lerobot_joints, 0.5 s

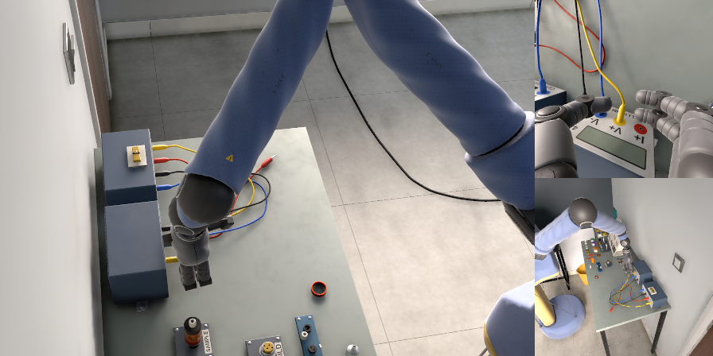R joints -36 135 18 115 -66 13 56, 639 -549 51, -5 -28 -96, 10 95 -29, 34, tips 0 -29 159, 15 27 160, -15 27 160. Torso joints 565. Base. Camera 882 181 1248, -31 -55 -77, -90 42 6
{"j1.pos": -35.7, "j2.pos": 135.3, "j3.pos": 17.9, "j4.pos": 115.1, "j5.pos": -66.3, "j6.pos": 13.1, "j7.pos": 56.1, "grip.pos": 22, "thumb_x.pos": 0.0, "thumb_y.pos": -29.2, "thumb_z.pos": 158.7, "index_x.pos": 15.2, "index_y.pos": 26.7, "index_z.pos": 160.1, "middle_x.pos": -15.2, "middle_y.pos": 27.0, "middle_z.pos": 160.1, "t1.pos": 565.3, "forward.pos": 0.0, "left.pos": 0.0, "turn_left.pos": 0.0}

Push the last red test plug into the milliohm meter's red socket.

{"j1.pos": -20.4, "j2.pos": 123.8, "j3.pos": 15.3, "j4.pos": 121.0, "j5.pos": -70.1, "j6.pos": 15.9, "j7.pos": 72.6, "grip.pos": 21, "thumb_x.pos": 0.0, "thumb_y.pos": -28.2, "thumb_z.pos": 158.5, "index_x.pos": 15.2, "index_y.pos": 27.5, "index_z.pos": 160.0, "middle_x.pos": -15.2, "middle_y.pos": 27.1, "middle_z.pos": 160.0, "t1.pos": 565.2, "forward.pos": 0.0, "left.pos": 0.0, "turn_left.pos": 0.0}
